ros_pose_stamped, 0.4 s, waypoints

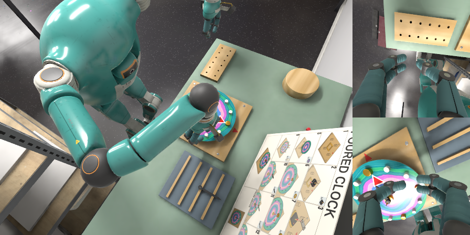R 536 -129 922, 2 -2 -100, -45 -89 1, 19, tips 0 -19 130, 12 18 130, -12 17 130. L 390 264 972, 0 0 -100, -1 -100 0, 20, tips 0 19 145, 12 -18 147, -12 -18 147. Base. Camera 625 -362 1594, -27 33 -90, 89 45 -10
right_pose: {position: {x: 0.5360, y: -0.1294, z: 0.9223}, orientation: {x: 0.973, y: -0.230, z: 0.012, w: 0.006}}
right_gripper: {position: 0.0190}
right_thumb: {thumb_x: 0.0000, thumb_y: -0.0186, thumb_z: 0.1297}
right_index: {index_x: 0.0115, index_y: 0.0176, index_z: 0.1303}
right_middle: {middle_x: -0.0115, middle_y: 0.0173, middle_z: 0.1303}
left_pose: {position: {x: 0.3895, y: 0.2645, z: 0.9724}, orientation: {x: 1.000, y: -0.004, z: -0.002, w: 0.001}}
left_gripper: {position: 0.0199}
left_thumb: {thumb_x: 0.0000, thumb_y: 0.0189, thumb_z: 0.1453}
left_index: {index_x: 0.0115, index_y: -0.0178, index_z: 0.1468}
left_middle: {middle_x: -0.0115, middle_y: -0.0183, middle_z: 0.1467}
base: {forward: 0.0000, left: 0.0000, turn_left: 0.000}

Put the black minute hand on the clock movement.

right_pose: {position: {x: 0.5904, y: -0.2790, z: 0.8897}, orientation: {x: 0.985, y: -0.172, z: 0.005, w: -0.006}}
right_gripper: {position: 0.0187}
right_thumb: {thumb_x: 0.0000, thumb_y: -0.0185, thumb_z: 0.1297}
right_index: {index_x: 0.0115, index_y: 0.0177, index_z: 0.1303}
right_middle: {middle_x: -0.0115, middle_y: 0.0169, middle_z: 0.1304}
left_pose: {position: {x: 0.3894, y: 0.2649, z: 0.9723}, orientation: {x: 1.000, y: -0.004, z: -0.002, w: 0.001}}
left_gripper: {position: 0.0200}
left_thumb: {thumb_x: 0.0000, thumb_y: 0.0196, thumb_z: 0.1459}
left_middle: {middle_x: -0.0115, middle_y: -0.0184, middle_z: 0.1466}
base: {forward: 0.0000, left: 0.0001, turn_left: 0.000}
